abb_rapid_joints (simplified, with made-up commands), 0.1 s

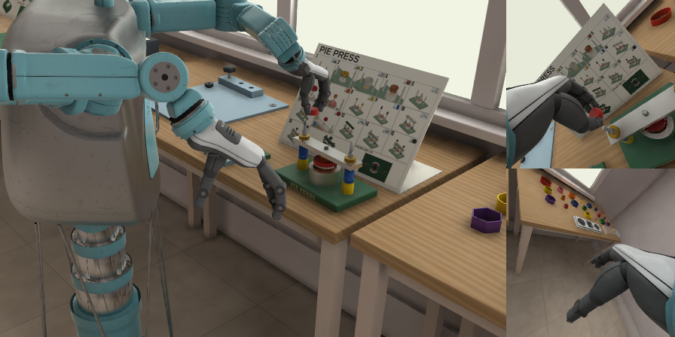R joints 73 135 -62 139 -89 52 -148, 270 -479 258, 0 0 -100, 96 -29 0, 96, tips 15 -12 123, 21 106 124, 4 106 125. L joints 96 21 -90 101 51 -105 108, 534 102 184, 4 4 -100, -84 -54 -6, 20, tips 15 -28 125, 24 -63 125, 6 -63 126. Torso joints 319. Base. Camera 165 -1267 710, 14 89 -44, 99 -15 1
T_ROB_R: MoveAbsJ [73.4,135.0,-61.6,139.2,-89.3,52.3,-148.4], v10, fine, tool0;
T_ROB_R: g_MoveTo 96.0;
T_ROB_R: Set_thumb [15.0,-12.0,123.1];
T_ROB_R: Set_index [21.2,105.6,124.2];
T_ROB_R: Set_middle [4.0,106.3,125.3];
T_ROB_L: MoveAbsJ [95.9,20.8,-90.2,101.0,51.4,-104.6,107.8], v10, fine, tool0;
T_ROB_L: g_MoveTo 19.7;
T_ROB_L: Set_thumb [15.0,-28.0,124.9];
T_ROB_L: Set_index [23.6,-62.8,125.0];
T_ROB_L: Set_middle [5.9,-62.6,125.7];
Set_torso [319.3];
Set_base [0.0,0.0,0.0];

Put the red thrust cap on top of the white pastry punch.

T_ROB_R: MoveAbsJ [73.6,135.2,-61.6,139.2,-89.1,52.3,-148.6], v10, fine, tool0;
T_ROB_L: MoveAbsJ [95.5,12.6,-90.7,93.1,50.4,-102.2,106.5], v400, fine, tool0;
T_ROB_L: g_MoveTo 4.9;
T_ROB_L: Set_thumb [15.5,-35.1,123.1];
T_ROB_L: Set_index [23.2,-61.7,125.0];
T_ROB_L: Set_middle [5.8,-57.9,124.0];
Set_base [0.0,-0.1,0.0];
